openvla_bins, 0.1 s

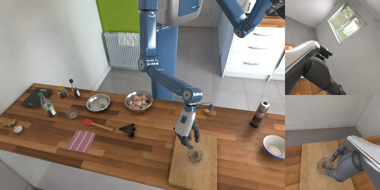R 286 267 1039, 43 77 48, -73 61 -32, 13, tips 21 42 177, 22 91 178, 9 62 106, -14 57 94, -30 55 85. L 642 -340 826, -59 69 -42, -81 -50 31, 136, tips 21 15 175, 30 -148 177, 6 -149 178, -18 -150 173, -40 -147 146. Camera 1064, -7 -73 -68

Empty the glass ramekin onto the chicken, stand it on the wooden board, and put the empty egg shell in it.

124 111 128 115 130 129 52 128 125 128 128 131 128 128 128 128 128 128 128 128 128 128 128 128 128 128 128 128 255 128 128 128 128 128 128 128 128 128 128 128 128 128 128 128
